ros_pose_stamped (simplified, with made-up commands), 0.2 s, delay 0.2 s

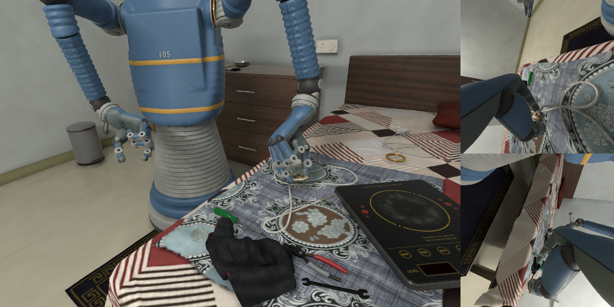R 536 -5 122, 83 31 -47, -39 92 -7, 33, tips 27 34 198, 27 116 200, 11 70 120, -19 65 107. L 543 593 78, 42 34 -85, -52 85 8, 19, tips 27 -44 198, 28 -106 200, 11 -72 102, -19 -69 90. Camera 1341 551 518, -89 -20 -41, -19 98 -6
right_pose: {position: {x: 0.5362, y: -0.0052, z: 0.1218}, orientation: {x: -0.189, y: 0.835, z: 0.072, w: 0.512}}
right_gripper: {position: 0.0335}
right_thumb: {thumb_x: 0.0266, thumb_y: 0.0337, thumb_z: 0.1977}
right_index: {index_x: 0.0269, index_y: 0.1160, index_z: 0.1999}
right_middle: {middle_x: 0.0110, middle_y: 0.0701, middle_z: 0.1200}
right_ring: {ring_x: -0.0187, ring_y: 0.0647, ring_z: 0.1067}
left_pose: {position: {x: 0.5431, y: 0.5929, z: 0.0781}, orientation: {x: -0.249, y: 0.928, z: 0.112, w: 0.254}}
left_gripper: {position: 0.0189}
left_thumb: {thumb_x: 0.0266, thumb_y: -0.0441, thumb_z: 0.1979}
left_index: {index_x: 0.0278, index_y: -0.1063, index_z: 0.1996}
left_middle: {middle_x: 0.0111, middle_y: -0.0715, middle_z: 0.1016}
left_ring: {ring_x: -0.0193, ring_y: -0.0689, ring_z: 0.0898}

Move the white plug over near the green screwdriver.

right_pose: {position: {x: 0.5361, y: -0.0050, z: 0.1218}, orientation: {x: -0.188, y: 0.836, z: 0.072, w: 0.511}}
right_thumb: {thumb_x: 0.0266, thumb_y: 0.0336, thumb_z: 0.1977}
right_index: {index_x: 0.0269, index_y: 0.1161, index_z: 0.1995}
right_middle: {middle_x: 0.0110, middle_y: 0.0701, middle_z: 0.1201}
right_ring: {ring_x: -0.0187, ring_y: 0.0647, ring_z: 0.1068}
left_pose: {position: {x: 0.5751, y: 0.4733, z: 0.0725}, orientation: {x: -0.162, y: 0.948, z: 0.082, w: 0.261}}
left_gripper: {position: 0.0036}
left_thumb: {thumb_x: 0.0272, thumb_y: -0.0509, thumb_z: 0.1958}
left_index: {index_x: 0.0286, index_y: -0.0992, index_z: 0.1980}
left_middle: {middle_x: 0.0112, middle_y: -0.0709, middle_z: 0.1019}
left_ring: {ring_x: -0.0189, ring_y: -0.0685, ring_z: 0.0900}
